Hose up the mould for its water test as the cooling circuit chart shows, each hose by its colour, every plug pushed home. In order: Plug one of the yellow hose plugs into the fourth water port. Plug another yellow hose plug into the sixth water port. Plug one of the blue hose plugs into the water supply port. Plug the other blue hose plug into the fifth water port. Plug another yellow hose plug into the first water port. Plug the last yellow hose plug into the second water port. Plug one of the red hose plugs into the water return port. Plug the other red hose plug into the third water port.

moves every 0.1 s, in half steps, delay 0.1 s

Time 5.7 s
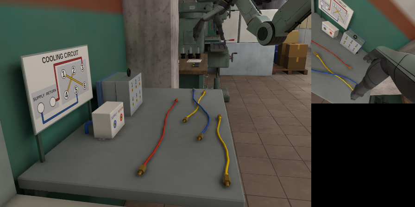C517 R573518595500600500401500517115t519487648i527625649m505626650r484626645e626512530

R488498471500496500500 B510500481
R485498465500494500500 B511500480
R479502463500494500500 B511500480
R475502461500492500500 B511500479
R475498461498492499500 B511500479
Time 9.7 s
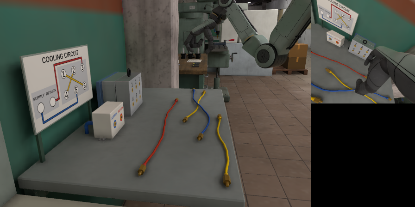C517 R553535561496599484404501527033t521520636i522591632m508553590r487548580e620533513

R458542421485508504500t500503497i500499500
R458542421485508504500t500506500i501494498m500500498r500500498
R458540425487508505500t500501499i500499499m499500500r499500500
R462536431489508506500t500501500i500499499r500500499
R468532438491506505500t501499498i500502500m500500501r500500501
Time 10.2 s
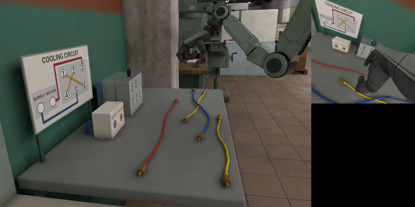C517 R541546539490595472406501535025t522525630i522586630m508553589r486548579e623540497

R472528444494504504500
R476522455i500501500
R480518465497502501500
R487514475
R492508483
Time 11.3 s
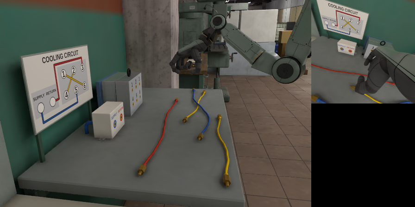C517 R532554524487594468407500538027t522525628i522588630m508553589r487548580e626543486

R500514500e499512502
R500524500e497526501
R500534500e497536501
R499542502e500540500
R500550500e503542497
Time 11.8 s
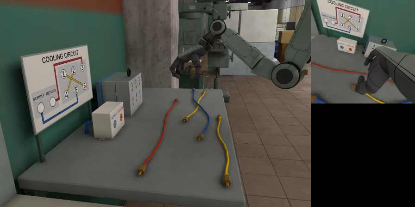C517 R532560524487594468407500538027t522525628i522588630m508553589r487548580e626548486

R500548500e503542497
R500542500e500540500
R500538500e500540500
R500538500e500540500
R500540500e500540500
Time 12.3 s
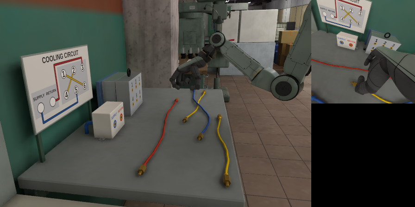C517 R532573524487594468407500538027t522525628i522588630m508553589r487548580e627560486

R500538500e500540500
R500538500e500540500
R500540500e500540500
R500542500e500540500
R500540500e500540500
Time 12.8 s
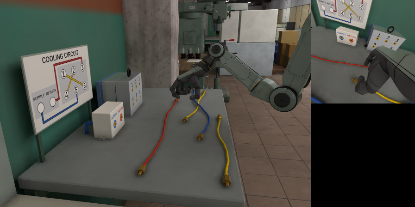C517 R532584524487594468407500538027t522525628i522588630m508553589r487548580e627571486

R500538500e500540500
R500538500e499540502
R500538500e499540502
R500538500e500540500
R500540500e500540500
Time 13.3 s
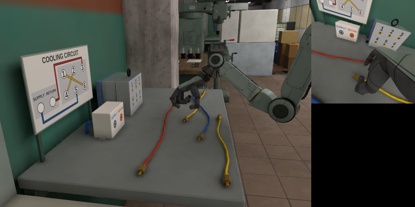C517 R532595524487594468407500538027t522525628i522588630m508553589r487548580e627583486

R500538500e500540500
R502532501e497538503
R500520500e496532505
R500510500
hold
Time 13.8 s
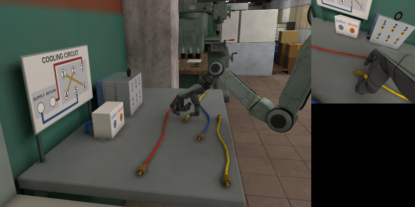C517 R532603524487594468407500538027t522525628i522588630m508553589r487548580e626593486

hold
hold
hold
R501516498499498497500t500502500i500498500
R504530495498498495500t500505500i501495500
R503534497498498495500
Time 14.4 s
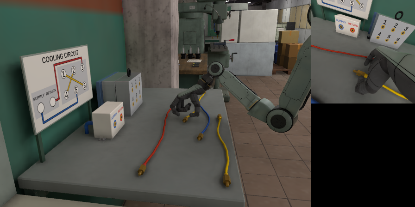C517 R533605524488594468407501537026t522525628i522588630m508553589r487548580e626593486

R501528498t500504500i501495500
R500518500i500496500
Rt500502500
R503512499
Ri500498501
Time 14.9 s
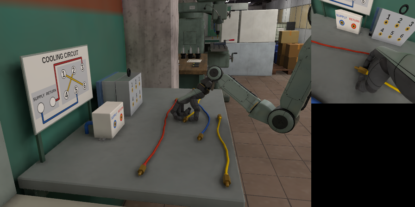C517 R533609524490594467407502536017t523531628i523581629m508553589r487548580e627594485

Rt500509497i501491497m500500497r500500497
Rt501516494i503484494m500500496r500500496
Rt501517494i503484494
Rt501514496i502489496m500500496r500500496
R498504499t501516495i502488496m500500496
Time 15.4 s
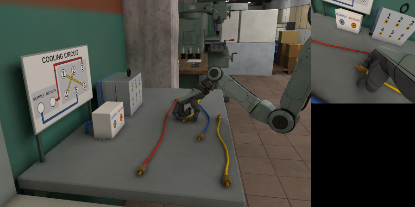C517 R533610524490594467407503536006t524537625i525572626m508553586r487548576e627594485

R498504499i502487495r500500497
R498504499t501517493i502485494m500500496r500501497
Ri502484493r500501497
R500502500m500500496r500501497
Rm500500497r500501497
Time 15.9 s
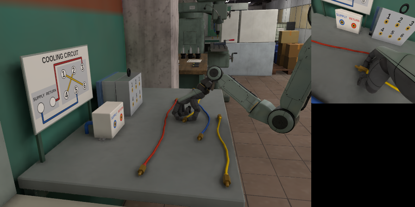C517 R533610524490594467407503536004t523539627i526572628m508553579r487549571e627594485

hold
R501502498m500501498r500501498
hold
hold
R498494499
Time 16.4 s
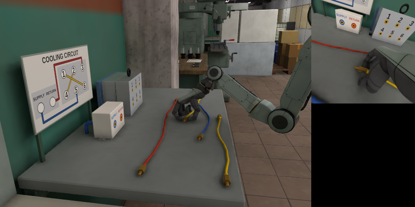C517 R533609524490594467407503537004t522539627i528572628m508554576r487551568e627594485

R497482501
R494468504500504500500t504515492i499486493r500501499
R493458506500508500500t504511495i498490496m500500499
R491456507500516500500t504507496i499494498r500502499
R485460509500522500500t503510495i501493497r500501500
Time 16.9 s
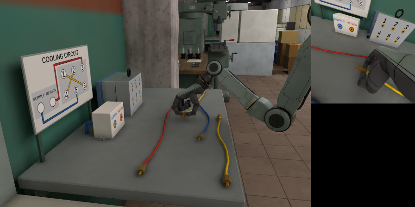C517 R532603524489594467408503539005t522539628i524571628m508554576r487552567e625593487

R477472514502528501500t503508496i501494498
R470480520502532501500t502510496i501492497
R466488523502534501500t502512495i502491496r500499500
R466492524503536499500t502514493i502489494m500500501
R466496524503536499500t502515493i502487493
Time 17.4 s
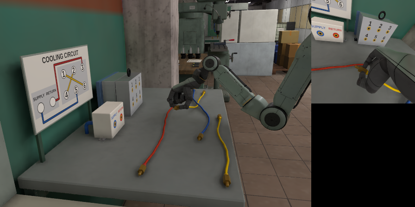C517 R524596530480594473425503566004t524539628i524572629m508554575r487552567e620591488

R464496524502534501500t503517492i503485492
R464498524502534501500
R464498524502536501500t502519491i503483492
R464498524502536501500i502482491
R464498524503536499500
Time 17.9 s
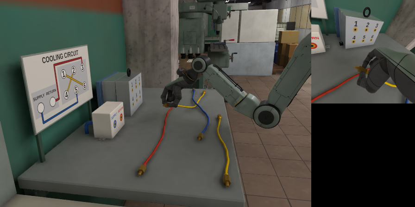C517 R514595537472594482451502587004t523540628i527571629m508554576r487552567e612589488

R464498524503534499500
R461500525503534499500
R462502523503536499500
R463500521502536501500t505519490
R461502520502534501500
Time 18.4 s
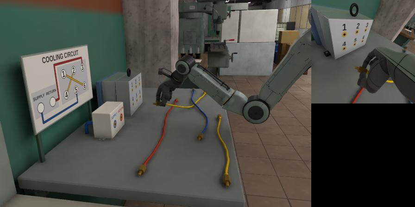C517 R503595544468595493483502599004t522540628i526571629m508554576r487552567e601584489

R461502520503534499500
R462502518503532499500
R463504515503528499500
R461508514502524501500
R457510514500518500500
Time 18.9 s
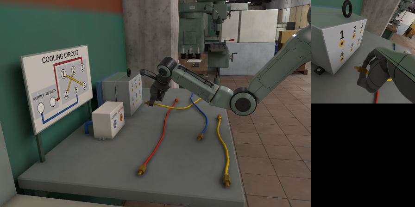C517 R492596550468595504513500599004t523540628i526571629m508554576r487552567e587576490

R459510515500510500500
R462510512
R473508506
R484506502
R493502501t504518491i501484492
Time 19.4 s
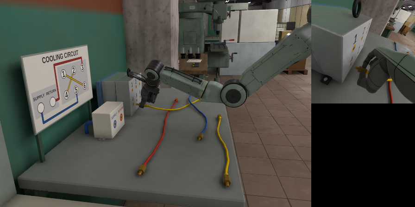C517 R482599553469595506520500598004t523540628i526571629m508554576r487552567e578567492

R497500501t504514493i500488494m500500499r500501499
Rt504510496i500492497
Rt504512495i502490496
Rt503514493i502488494r500500501
Rt503516492i503486493
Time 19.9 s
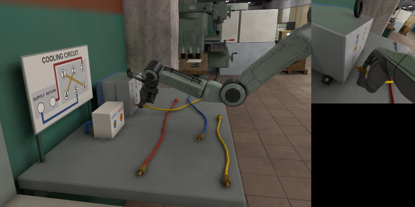C517 R481600554468595506519500598004t525539629i524571630m508554575r487553566e577566492

Rt503518490i503485491m500500501r500499501
R500500500t503519490i504484490
R497498501500498496500t503520490i503483490
R497494503498496490500
R496492505498494490500t503516492i496486492m500500499
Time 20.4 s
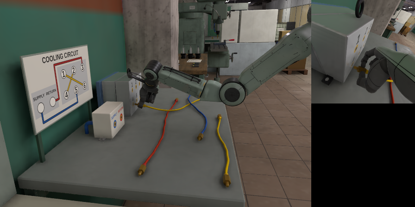C517 R481599554471595506518500598003t524540629i530570629m508554576r487552567e577566492

R496494505498494490500t503512495i497489495m500501498r500501499
R494498504499496493500t503509496i498492497
R490496502i499493497m501500500
R488498502m500499501
R488498502t502510495i501492496r500499501
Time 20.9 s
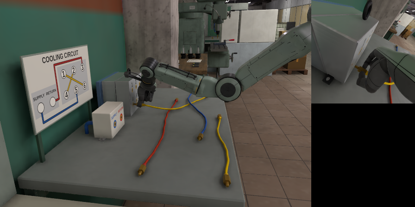C517 R479599554476597503515500599005t525539629i524571630m509555574r487553566e573561494

R490500502i501492496
R490500502t502509496
R491498501t502510496
R489498500t502512495i502490495
R485498500t503514493i503488493
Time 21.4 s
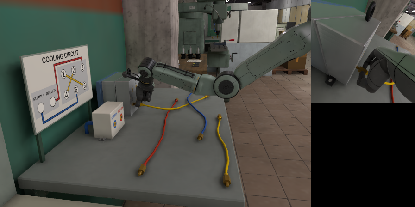C517 R477599555476597503515500599004t524539629i524571630m508554575r487552567e571559495

R483498499t503516492i503486492
R482498497t503518491i503484491
R478498495t504519490i503482490
R472498494
R466498494t502519490
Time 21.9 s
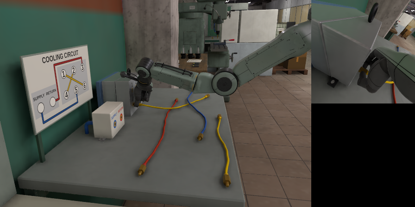C517 R476599555476597503515500599004t523540628i524571629m508554575r487552567e569556495

R468500493
R471500492
R485502494
R500502496
R502502496
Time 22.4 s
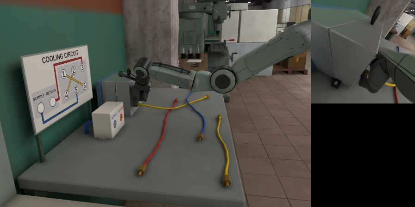C517 R473598555475597504516500599003t519541628i524572630m508554575r487552567e567554495

hold
hold
R500502496t504514493i503486493
R503500499t501505498i501495498
R504500500t500499500i500500501
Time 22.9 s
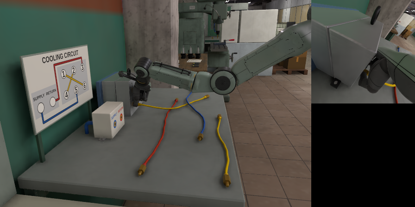C517 R473598555476597504515500599003t520540628i525572630m508554575r487552567e568555495

R504500500i499501500
R505496498t500499500
R507492499i500501499
R510484498t500497500i500503500
R514474497t500493500i499507500m500499504r500499503
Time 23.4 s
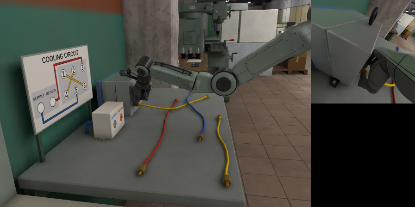C517 R475597555476597503515500599006t520538629i524573630m508554575r487552567e569556495

R521466496t501490500i498510501m500498508r500499506
R529460493t502489500i499511500m500498509r500499506
R539452491t502492500i499509500m500499508r500499507
R550446489m500501507r500499506
R559450488r500498505
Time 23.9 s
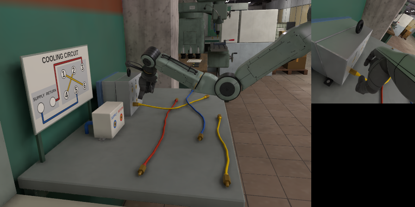C517 R483585553476597504515500599025t522525629i522587630m508552586r487550575e572561494

R562456487r500499503
R559462488
R551470492r500500501
R543476492
R534480493
